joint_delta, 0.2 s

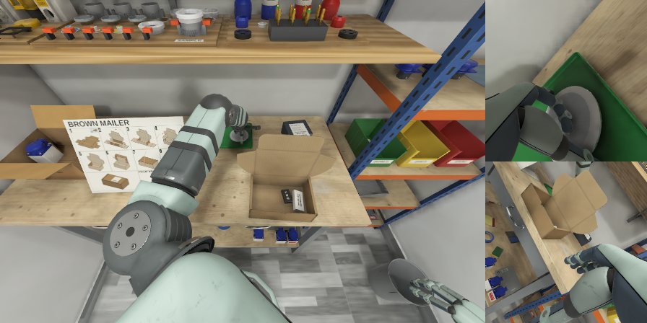R joints 151 105 42 129 62 -22 -114, 357 -270 1059, 12 19 -97, 44 87 23, 81, tips 12 -9 104, 17 85 106, 3 88 105, -11 89 102. L joints 103 25 -3 58 15 -10 16, 607 502 916, -1 -3 -100, -66 -75 3, 71, tips 13 14 102, 16 -25 80, 3 -115 97, -7 -25 60. Torso joints 823. Base. Head 41 52. Camera 111 49 1550, 46 41 -79, 66 -75 0

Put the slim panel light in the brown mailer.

R500500500500500500500499t500501500i500504499r500500500 L500500500500500500500485t499489502i500500498m500509505r500499498 B500500500
